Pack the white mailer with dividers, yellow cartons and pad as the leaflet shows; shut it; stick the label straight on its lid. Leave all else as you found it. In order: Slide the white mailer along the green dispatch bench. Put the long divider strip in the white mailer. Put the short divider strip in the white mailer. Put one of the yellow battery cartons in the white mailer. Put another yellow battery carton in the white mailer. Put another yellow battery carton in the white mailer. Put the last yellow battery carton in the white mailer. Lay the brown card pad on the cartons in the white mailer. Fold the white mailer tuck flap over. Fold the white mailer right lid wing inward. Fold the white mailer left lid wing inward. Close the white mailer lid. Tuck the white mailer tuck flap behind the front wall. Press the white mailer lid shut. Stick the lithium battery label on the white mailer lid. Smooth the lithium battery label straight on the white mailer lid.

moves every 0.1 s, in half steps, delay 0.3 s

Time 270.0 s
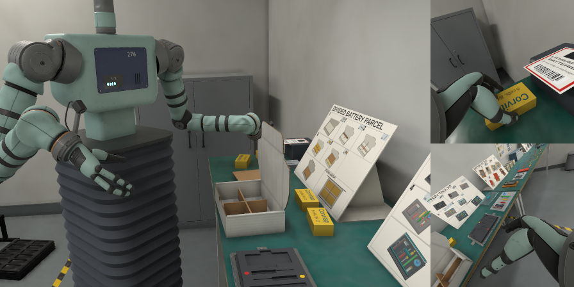C515 R449560425575547546531536412081t513490603i518589604m503590605e352565461 L554608629549587504507500400035t513493604i513427605m505463563e461566618

Lt500496500
Li500506500m500500499
Lt500492499i500512499m500500497
Lt500488499i501516499
Lm500500497
Lt501486498i502515498m500500497
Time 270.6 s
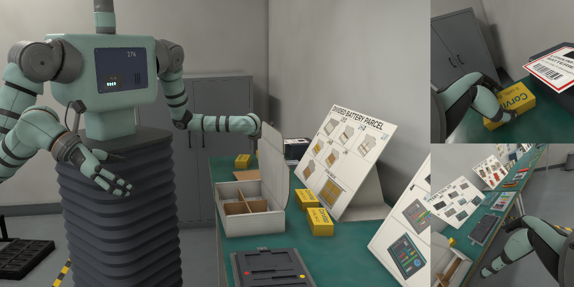C515 R449560425575547546531536412081t513490603i518589604m503590605e352565461 L554608628549587504507500400030t513489604i513429605m505463562e462566618

L497494502t501485498
L487474505m500500497e488494511
L475450505500502500500i501514498e477492516
L465438487501508502500e465494511
L459438464502516503500m501500498e462498505
